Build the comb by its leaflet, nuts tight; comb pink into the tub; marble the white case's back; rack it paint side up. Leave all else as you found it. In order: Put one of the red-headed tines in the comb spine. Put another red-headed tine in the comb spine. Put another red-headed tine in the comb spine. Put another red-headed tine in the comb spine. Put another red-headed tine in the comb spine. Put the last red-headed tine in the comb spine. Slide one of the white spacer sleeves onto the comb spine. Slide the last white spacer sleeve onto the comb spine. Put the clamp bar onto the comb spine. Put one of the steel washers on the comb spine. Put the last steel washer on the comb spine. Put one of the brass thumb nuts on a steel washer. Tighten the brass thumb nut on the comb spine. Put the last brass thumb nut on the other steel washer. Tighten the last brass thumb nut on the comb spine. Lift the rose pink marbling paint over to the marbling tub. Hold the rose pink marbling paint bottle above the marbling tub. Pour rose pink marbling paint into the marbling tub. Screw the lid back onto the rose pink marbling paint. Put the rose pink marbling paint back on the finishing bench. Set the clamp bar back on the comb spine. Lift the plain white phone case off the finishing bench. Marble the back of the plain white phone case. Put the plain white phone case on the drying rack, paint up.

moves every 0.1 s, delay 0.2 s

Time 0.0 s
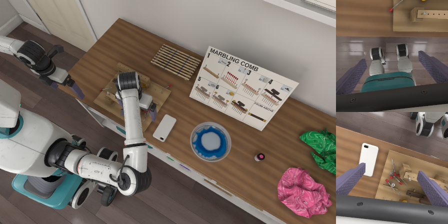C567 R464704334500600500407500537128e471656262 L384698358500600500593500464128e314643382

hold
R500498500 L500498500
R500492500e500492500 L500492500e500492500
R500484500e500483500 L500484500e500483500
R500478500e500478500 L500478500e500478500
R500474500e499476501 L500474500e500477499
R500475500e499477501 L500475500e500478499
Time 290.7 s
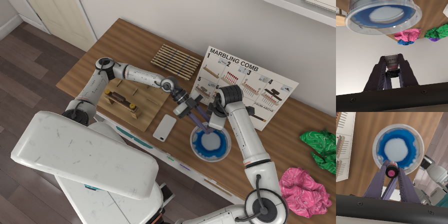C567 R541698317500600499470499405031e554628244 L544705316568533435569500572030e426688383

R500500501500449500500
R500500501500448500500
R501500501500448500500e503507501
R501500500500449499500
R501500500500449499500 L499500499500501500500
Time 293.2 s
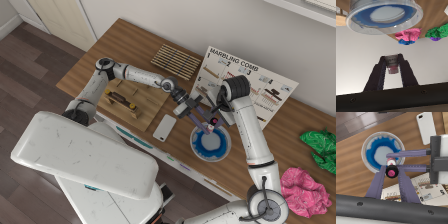C567 R541683317500600501450499587031e557636246 L543705315568533434570500571030e426689382

hold
hold
L500503497497501505500
L500507494492502511500
L500513488485504519500
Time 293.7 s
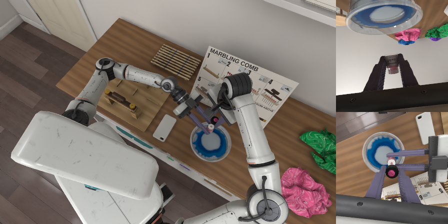C567 R541681318500600501450499587031e556634246 L543705315567533434570501571030e426689382

L499518484480505526500
L499519482477506528500
L499518482477505527500
L500512487483504521500e520509489
L500507492489502513500e513503494
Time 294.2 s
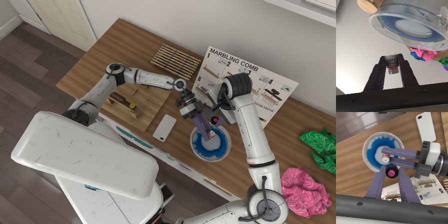C567 R541681317500600501450499587031e556634246 L543715307544530415562558553030e439695377

L500503496495501506500e506501497
L500501499
hold
hold
L499500500498498505500
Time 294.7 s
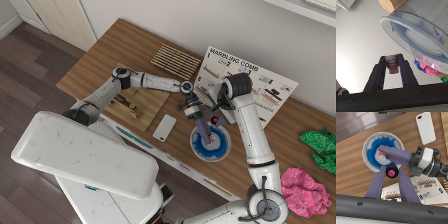C567 R541681317500600501450499587031e556634246 L543716304538526411555570545030e443696375

L499500499495497511500
L498500499493495517500
L498500498491494522500
L498499498490493524500
L498499498490493525500
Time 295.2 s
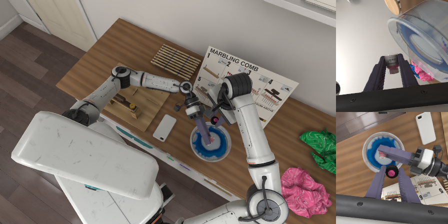C567 R541681317500600501450499587031e556634246 L542717304538526411533586540030e442694376

L499498498490493524500
L500497499490493524500
L500498499490493523500
L501498499490493522500
L502498499490493522500
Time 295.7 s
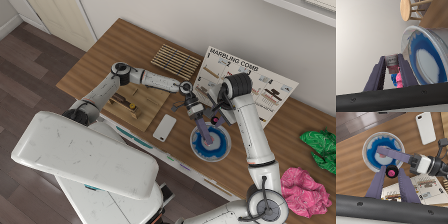C567 R541681317500600501450499587031e556634246 L542716303538526411485596522030e443689377

L502497499491494522500
L502497499492494521500
L502498500492494520500
L503498500492495518500
L503497500492495517500e505490500
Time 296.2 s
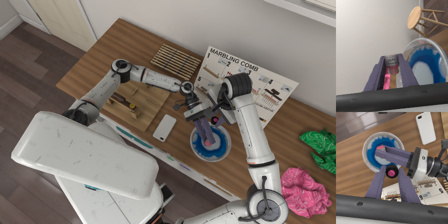C567 R541681317500600501450499587031e556634246 L543714302538527412449586504030e444685378

L502497499494496515500
L502498500496497511500
L501500500497498506500
hold
L500500501
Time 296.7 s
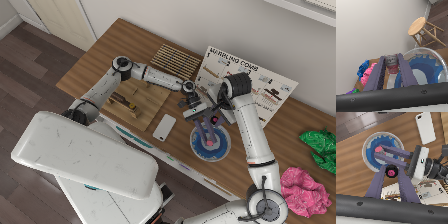C567 R541681317500600501450499587031e556634246 L544713302538526411428569490030e446681378

hold
hold
hold
hold
hold
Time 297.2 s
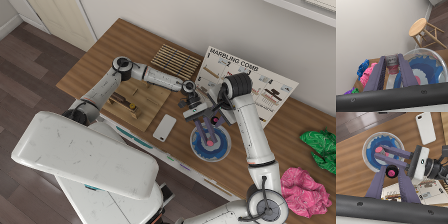C567 R541681317500600501450499587031e556634246 L544713303538526411428568489030e446681378

hold
hold
hold
hold
hold
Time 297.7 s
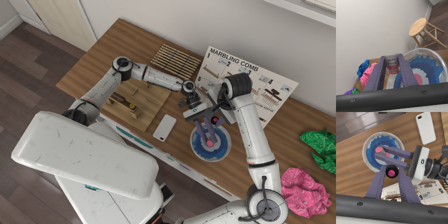C567 R541681317500600501450499587031e556634246 L544713303538526411428568489030e446681378

hold
hold
hold
hold
hold
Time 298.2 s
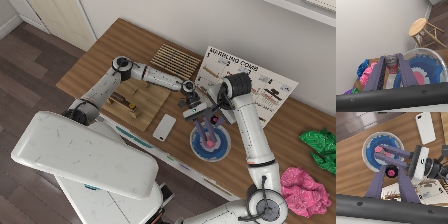C567 R541681317500600501450499587031e556634246 L544713303538526411428568489030e446681378

hold
hold
hold
hold
hold
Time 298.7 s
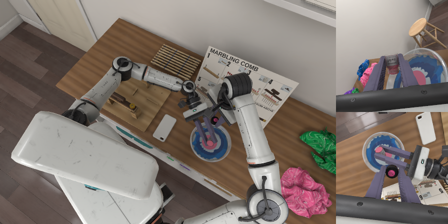C567 R541681317500600501450499587031e556634246 L544713303538526411428568489030e446681378

hold
hold
hold
hold
hold
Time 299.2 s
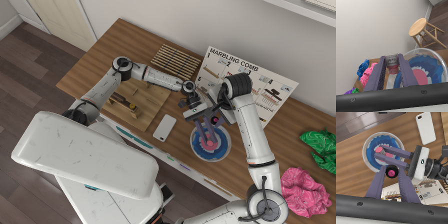C567 R541681317500600501450499587031e556634246 L544713303538526411428568489030e446681378

hold
hold
hold
hold
hold
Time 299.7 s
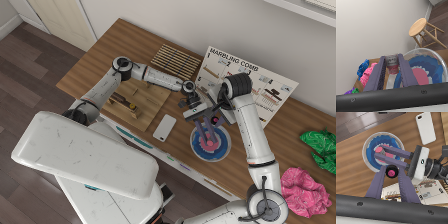C567 R541681317500600501450499587031e556634246 L544713303538526411428568489030e446681378

hold
hold
L500500500501500499500
L500500500502501497500
L498501500504503491500
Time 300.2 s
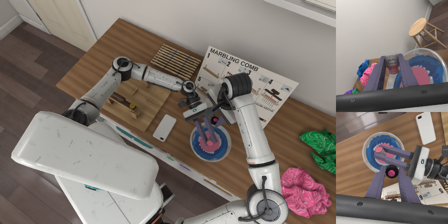C567 R541681317500600501450499587031e556634246 L544713303538526411428568489030e446681378

L497502499506505484500
L497503500508506479500
L496503500510507477500
L497503500510507476500
L498502500510507475500
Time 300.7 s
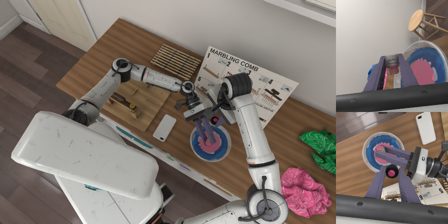C567 R541681317500600501450499587031e556634246 L543714303538526411449586503030e445684378

L498503501511507475500
L498503502511507476500
L500502502510507476500
L501502502510507475500
L501502502510507475500
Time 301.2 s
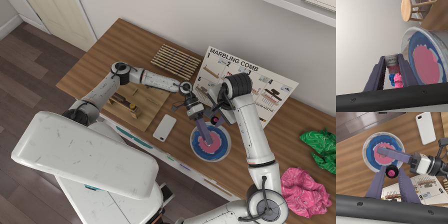C567 R541681317500600501450499587031e556634246 L542716303538527412494596527030e443689377

L501502502510507476500
L501501502508506481500
L501501501506504487500
hold
hold
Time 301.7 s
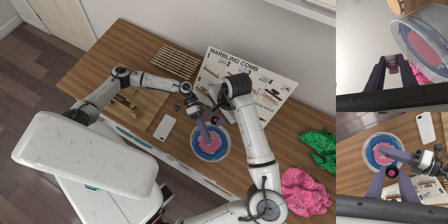C567 R541681317500600501450499587031e556634246 L542717304538526411537583541030e442695376

L500500500500500500500
hold
R499500501500499500500 L499499501500500499500
R497502504500494500500 L498498504503500496500
R494504508500487500500 L496496509507499492500
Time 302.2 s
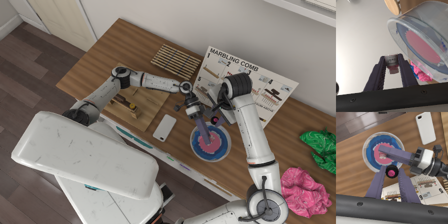C567 R541681317500600501450499587031e556634246 L542717304539527412540581542030e442695375

R488507514500477500500 L493493517512499485500
R483510520500467500500 L489489525517499478500e471487514
R481512523500463500500 L486486532521498473500
R481512522500464500500 L486484534523497471500
R486509516500473499500 L487484532522498472500
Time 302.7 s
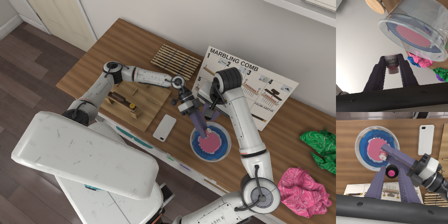C567 R534686326499600500415499553031e553638256 L538712315551534421561550562030e429690382

R492505510501483500500 L488486528519498475500
R496502505501491500500 L492490520514499482500
L495494512508499489500
R500500500 L498497505503500495500
hold
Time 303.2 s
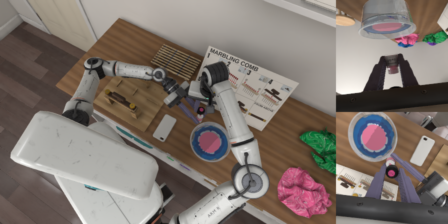C567 R530688331500600500403500525031e550640261 L532706329568533435569501572030e412689384

L501500500500500500500
hold
R500501500
R500504500
R500509500
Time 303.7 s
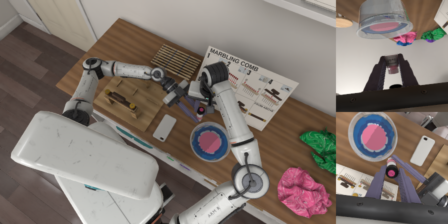C567 R530688331500600501403500525031e550640261 L532705329568533435569500572030e412689383

R501513500499500500500
R501515499
R500514500
R500510500
R500507500
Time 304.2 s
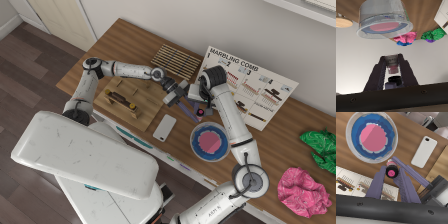C567 R530694331500600500403500525031e552642261 L532705329568533435569500572030e412689383

R500505500
R500503500
hold
hold
hold
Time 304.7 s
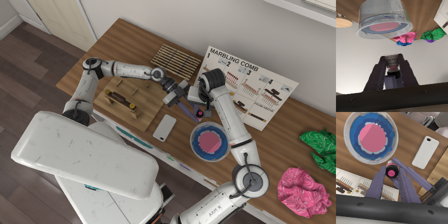C567 R530698331500600499403500525031e552644261 L532705329568533435569500572030e412689383

hold
hold
R500499501501512501500
R500499501501525501500e500494496
R500499501501536500500
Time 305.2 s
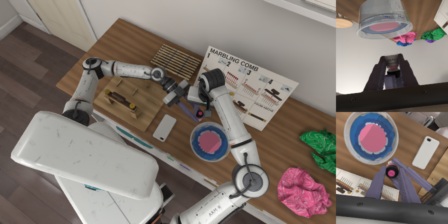C567 R530698331500600499404500528031e552644261 L532705329568533435569500572030e412689384

R499499501501545500500
R499500501501549501500
R500500501501550501500
R500499501501550500500 L500500499
R500499501502550500500e499490494
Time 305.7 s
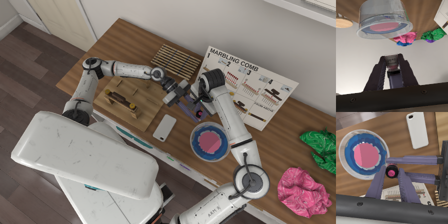C567 R530698331500600499451501587031e552641260 L532705329568533435569500572030e412689383

R500499501502550500500
R500499501502551500500
R500500501502550500500
R500500501502550500500
R500499501501550500500e496489497
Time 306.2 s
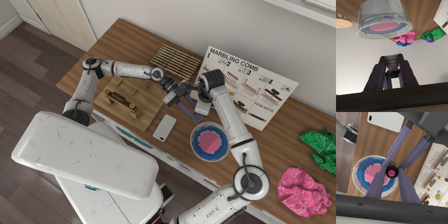C567 R530698331500600500544500590031e550637259 L532705329569533435569499572030e412689384

R500499501501550500500
R500499502502550499500
R501500501502550499500
R501500501501550499500
R501500501501550499500e492487498
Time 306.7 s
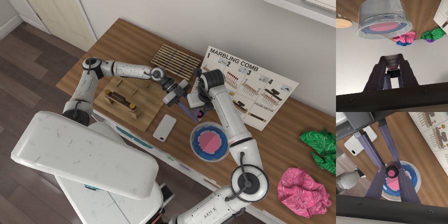C567 R530698331500600500599500516031e548632258 L532705329569533435569499572030e412689383

R501499501502551499500
R500499501501551499500
R501500501501550499500
R501500501501550499500
R501499500501550499500e489487499
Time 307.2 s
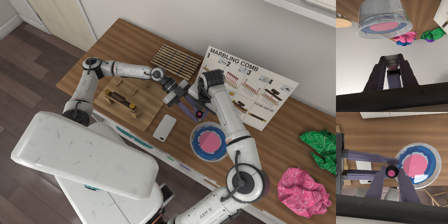C567 R530698331500600499570499428031e544626258 L532705329569532435569499573030e412689383

R501499500501550499500
R500499501500550499500
R501500501500550500500
R501500501501550500500
R501499500501550499500
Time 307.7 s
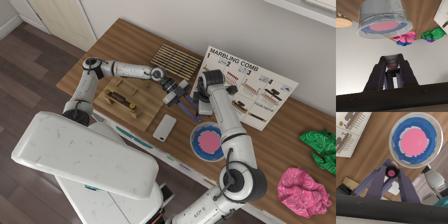C567 R530698331500600499482499402031e539621258 L532705329569532435569500572030e412689383

R500499500500550499500e484487501
R500499500500548500512
R500499501501538500500
R501499501500526500500
R501499501500513500500
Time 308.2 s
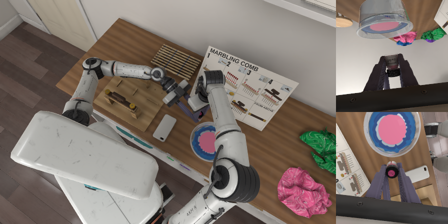C567 R530698331500600499411499455031e532615258 L532705329568533435569500572030e412689383

R500501499500504500500
hold
hold
R500500500
hold
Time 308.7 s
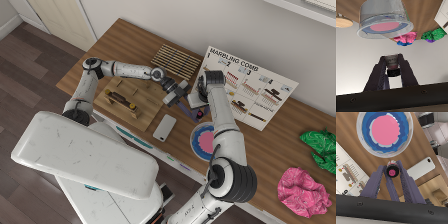C567 R530698331500600499404499472043e530614258 L532705329568533435569500572030e412689383

hold
R500500500500488500500
R500500500500475500500
R500500500500464500500
R500500500500454500500
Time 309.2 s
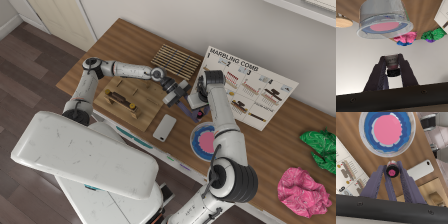C567 R530698331500600499409499459043e531614258 L532705329568533435569500572030e412689383

R500500500500450500500
R500500500500450500500
R500500500500450500500
R500500500500449500500
R500500500500449500500e508508500
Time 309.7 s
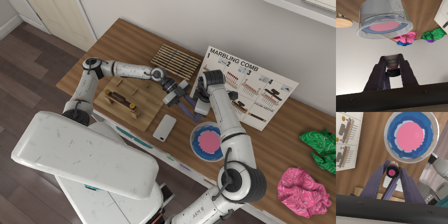C567 R530698331500600499473499404043e538619258 L532705329568533435569500572030e412689383

R500500500500450499500
R500501500500450500500
R500501500500449500500
R500500500500449500500
R500500500500450500500
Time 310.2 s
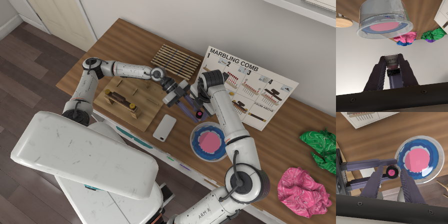C567 R530698331501600500572500430043e544626257 L532705329568533435569500572030e412689383

R500500500500450500500
R500500500499449500500
R500500500500449500500e504507501
R500500500500450500500
R499500500500450500500
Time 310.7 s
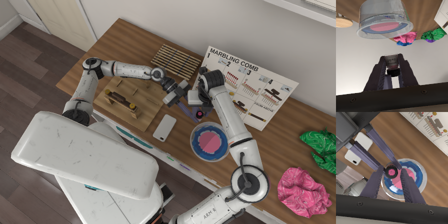C567 R530698331500600500599500510043e548631258 L532705329568533435569500572030e412689383

R500500500500449500500
R500500500500449500500
R500500500500450500500
R500501500500450500500
R500500500500449500500e502506502
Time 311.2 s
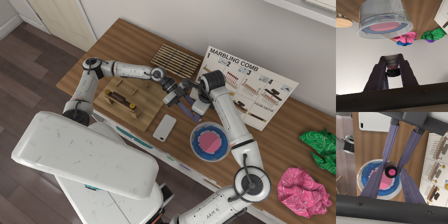C567 R530698331500600501548499588043e550636258 L532705329568533435569500572030e412689383

R500500500500449499500
R499500500500449499500
R499501500499449500500
R500500500499450500500
R500500500500450500500
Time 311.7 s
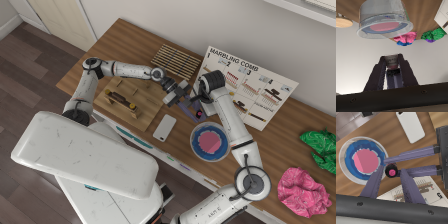C567 R530698331499600500446499584043e552642260 L532705329568533435569500572030e412689383

R500500500500451500494
R500500500500461499500
R500500500500474500500
R500500500500487500494
hold
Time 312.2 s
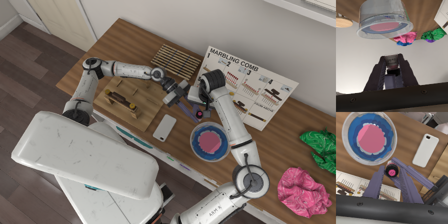C567 R530698331499600500403499526037e553645261 L532705329568533435569500572030e412689383

R500500500500500500494
hold
hold
R500500500
hold
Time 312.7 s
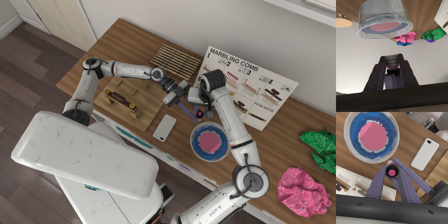C567 R530698331499600500402499519030e553645261 L532705329568533435569500572030e412689383

hold
R500500500500511499500e498494499
R500500500500524499500
R500500500500536500500
R500500500500545500500
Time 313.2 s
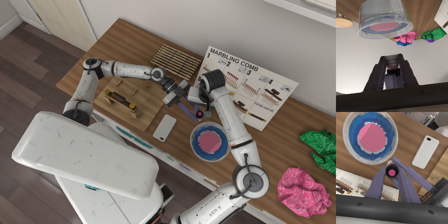C567 R530698331500600500405500531030e553644261 L532705329568532435569500572030e412689383

R500500500500548500500
R499500500500549500500
R499500501501550501500e499492497
R499500501501550501500
R499500501501549501500
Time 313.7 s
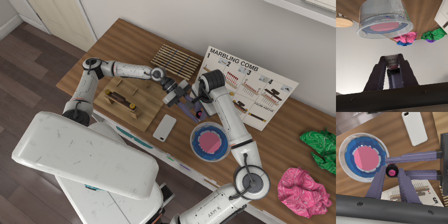C567 R530698331500600500462500592030e552642260 L532705329568533435569500572030e412690383

R499500501501549501500
R499500501501550501500e497490497
R499500501501550500500
R499500501501549500500
R500500502502550501500
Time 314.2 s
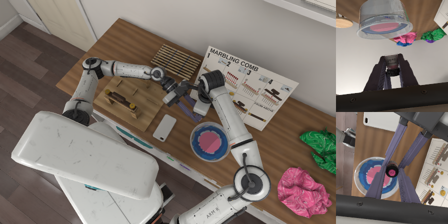C567 R530699331500600500553500585030e550637259 L532706329568533435569500572030e412689384

R501500502502552500500
R502500501501553500500
R502500501500553500504e493488499
R503500501500553500500
R503500501501553499504
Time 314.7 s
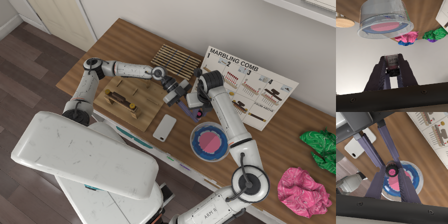C567 R529699331500600500599500510032e548633258 L532705329567533433571500571028e413690383

R504500501501553498500
R504500501500554499500
R503500500500553498500
R503500500499551498500e488487501
R502500500499546499500
